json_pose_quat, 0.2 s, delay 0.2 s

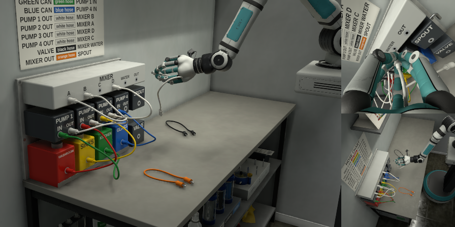R 662 329 339, 95 16 -26, -31 34 -89, 11, tips 0 -12 146, 10 -2 146, 7 11 146, -9 13 147, -14 -5 147. Base. Camera -110 1666 641, 45 -84 -29, -88 -48 3
{"arm": {"position": [0.662, 0.329, 0.339], "rotation": [0.532, -0.494, 0.623, -0.290], "gripper": 0.011, "thumb": [0.000, -0.012, 0.146], "index": [0.010, -0.002, 0.146], "middle": [0.007, 0.011, 0.146], "ring": [-0.009, 0.013, 0.147], "little": [-0.014, -0.005, 0.147]}, "base": [0.000, 0.000, 0.000]}

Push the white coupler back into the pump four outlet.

{"arm": {"position": [0.683, 0.363, 0.320], "rotation": [0.600, -0.412, 0.658, -0.194], "gripper": 0.023, "thumb": [0.000, 0.013, 0.128], "index": [-0.023, 0.007, 0.117], "middle": [-0.013, -0.018, 0.117], "ring": [0.013, -0.018, 0.117], "little": [0.022, 0.007, 0.116]}, "base": [0.000, 0.000, 0.001]}
